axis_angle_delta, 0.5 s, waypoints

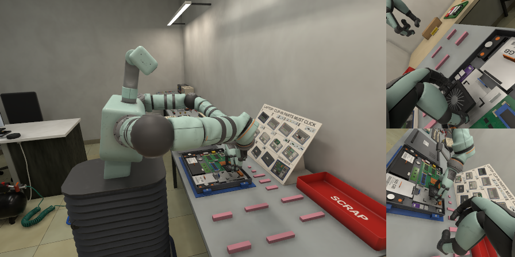R 449 -329 162, 0 1 -100, 57 82 1, 14, tips 14 21 90, 14 58 92, 5 37 63. L 485 -160 59, 1 1 -100, -3 100 1, 53, tips 13 -5 105, 17 -71 105, 3 -71 105. Base. Camera 127 -943 534, 22 92 -32, 97 -25 -3

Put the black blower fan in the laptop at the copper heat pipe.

right position: 0.0 0.1 0.0; gripper: 1.4; thumb: 0.0 0.0 0.0; index: -0.1 0.0 -0.1; middle: 0.0 0.0 0.0
left position: -0.2 -0.7 -0.4; rotation: -0.30 0.03 -0.95 1.3; gripper: 3.9; thumb: 0.1 -1.6 -0.1; index: 0.1 1.0 0.0; middle: 0.0 0.5 -0.1
base: 0.0 0.0 0.0
